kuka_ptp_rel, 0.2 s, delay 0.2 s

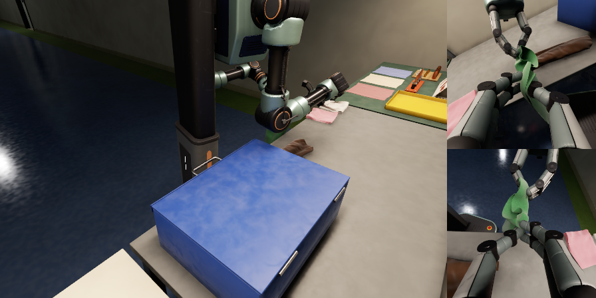R joints -7 1 113 50 -100 -12, 373 -70 975, -1 74 -67, 92 27 29, 0, tips 0 -5 146, 12 4 148, -12 4 147. L joints -14 -1 110 61 -87 -15, 364 28 975, 11 -88 -46, -93 6 -35, 0, tips 0 10 146, 12 -5 147, -12 -4 148. Torso joints 850. Base. Camera -511 -845 1458, 45 72 -54, 85 -53 0

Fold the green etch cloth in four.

R: PTP_REL {A1 -2.08, A2 -0.62, A3 2.61, A4 0.81, A5 1.29, A6 6.66}
L: PTP_REL {A1 0.59, A2 1.37, A3 2.10, A4 0.21, A5 -2.35, A6 7.54}
